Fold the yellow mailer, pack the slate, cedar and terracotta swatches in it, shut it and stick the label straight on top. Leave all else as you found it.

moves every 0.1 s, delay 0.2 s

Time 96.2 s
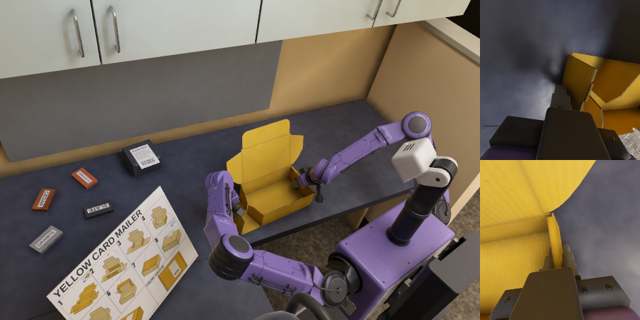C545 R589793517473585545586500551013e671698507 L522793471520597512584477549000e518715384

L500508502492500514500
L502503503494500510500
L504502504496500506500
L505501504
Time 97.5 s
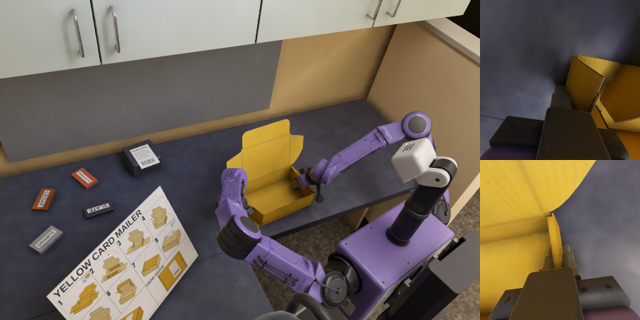C545 R589793517473585545586500551013e671698507 L522797471499600499586501551000e523709394

L504486504507500489500
L506483505512500483500
R499508503 L507480506517500479510
L508481507520501475500
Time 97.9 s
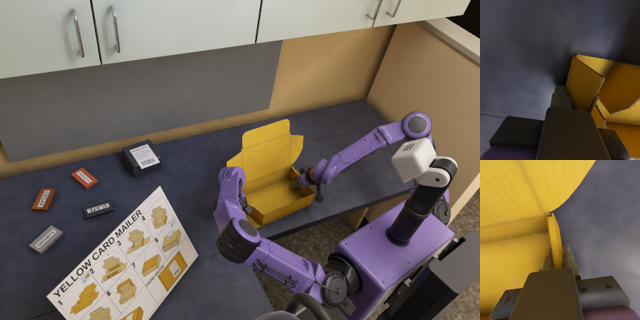C545 R589793517473585546586500551013e671698507 L523793471505600503586494551000e522709392

R500508504 L509482508521501474533
L513485510522502474500
L518488513522502475530e490534473
R498508503 L517481515520502479500e493527479
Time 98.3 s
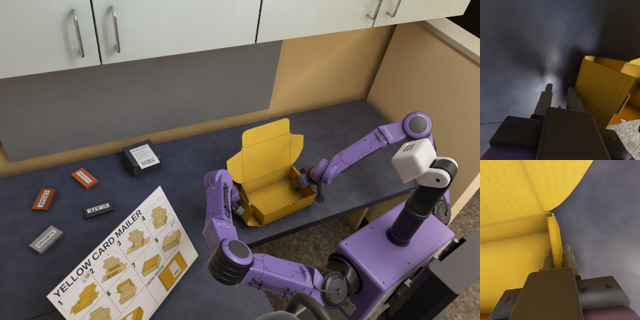C545 R590793518473585546586500550013e672698507 L524787472529593521581464546032e518715381

L520474517517502484510
L525473520513501490500
L529478522509501496500
L530489523507500502500
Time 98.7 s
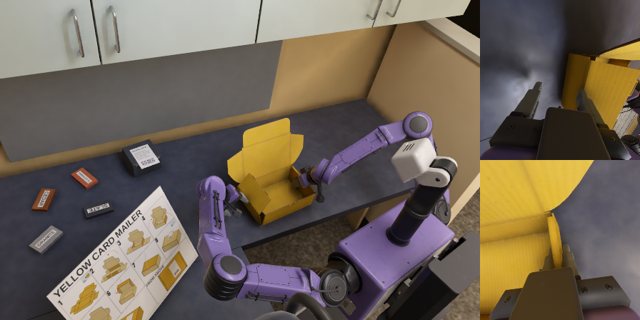C545 R590793518473585545586501551013e672699507 L530781476548579537572440535070e515724374

L529497525505499507500
L528502525503498514500
L524506525500496520489
L516511521499494526500e515463526
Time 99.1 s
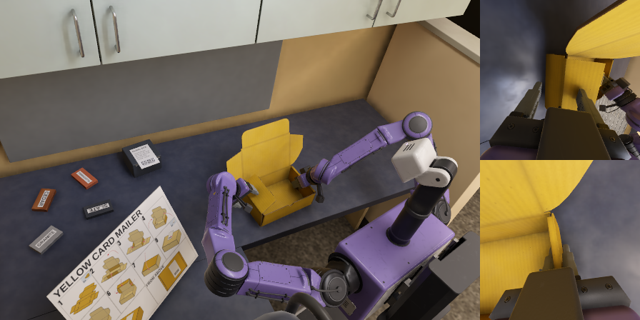C545 R590793518473585545586500551013e672698507 L538777482548577542572438531070e516722376

L508516516499493529500e519460525
L502514510500494523500
hold
hold
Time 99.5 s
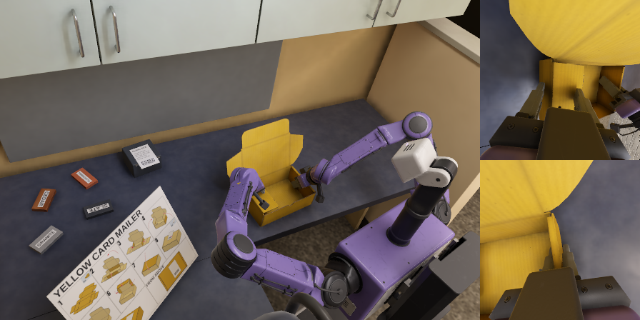C545 R590793518473585545586500551013e672698507 L545780488523586545584459535059e519712383

hold
hold
hold
L496507503502499506500
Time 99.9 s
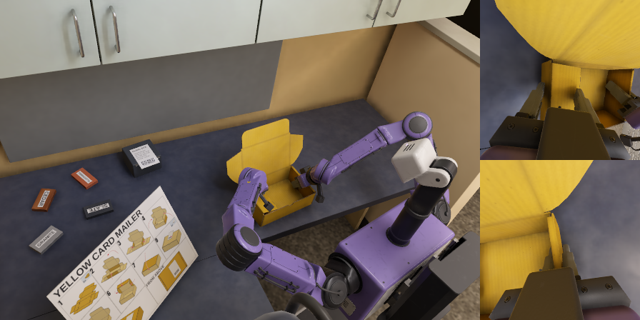C545 R590793518473585545586500551013e672698507 L545781489515588546586466537059e522707386

L493513504503497511487
L491516504503495516500
L490516503501493519476
R499505504 L490514502500492520500e531465526
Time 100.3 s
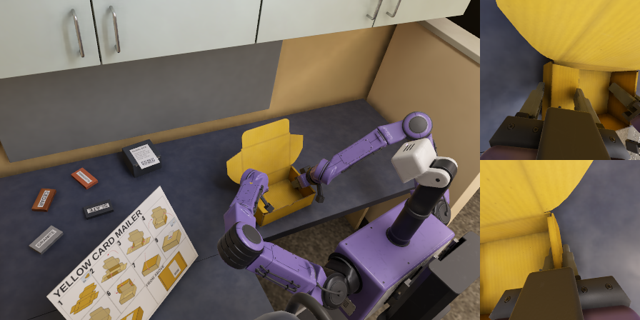C545 R590793518473585546586500551013e672698507 L544783489509587548588471538059e523706386

R499503504 L490513500498491520469e534466530
R499502504 L488514499497491518500
L490515498496492514490
R499502503 L490515498497494511471
